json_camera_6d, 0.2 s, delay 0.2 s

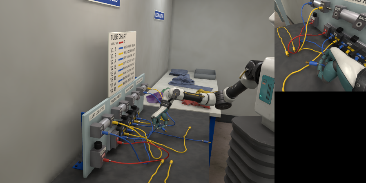R 137 222 1401, 18 97 -15, -96 14 -26, 0, tips 17 36 106, 19 51 108, 6 45 63, -10 43 56, -22 42 51. Base. Camera 1510, 3 -96 -26
{"arm": {"position": [0.137, 0.222, 1.401], "rotation": [0.228, -0.191, -0.955, -0.957, 0.136, -0.256], "gripper": 0.000, "thumb": [0.017, 0.036, 0.106], "index": [0.019, 0.051, 0.108], "middle": [0.006, 0.045, 0.063], "ring": [-0.010, 0.043, 0.056], "little": [-0.022, 0.042, 0.051]}, "base": [0.000, 0.000, 0.000]}

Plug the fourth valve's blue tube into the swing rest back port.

{"arm": {"position": [0.089, 0.199, 1.391], "rotation": [-0.159, -0.199, -0.967, -0.987, 0.036, 0.155], "gripper": 0.000, "thumb": [0.022, 0.060, 0.090], "index": [0.025, 0.028, 0.088], "middle": [0.006, 0.045, 0.063], "ring": [-0.010, 0.043, 0.056], "little": [-0.021, 0.041, 0.052]}, "base": [0.000, 0.000, 0.000]}
